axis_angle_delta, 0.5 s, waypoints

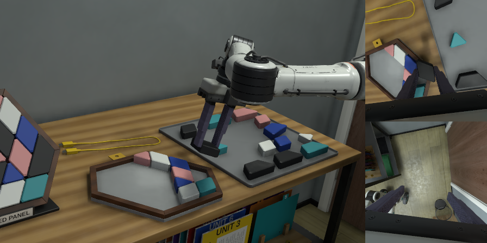R 483 -473 226, 0 0 -100, 0 -100 0, 128. L 322 493 86, -4 22 -97, 13 -97 -23, 46. Base. Camera -821 1101 692, 83 -39 -39, -37 -92 11

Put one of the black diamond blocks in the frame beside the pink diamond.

right position: 0.0 0.0 0.0
left position: -1.6 10.1 -0.5; rotation: -0.56 -0.02 -0.83 17.5; gripper: 3.6
base: 0.0 0.0 0.0
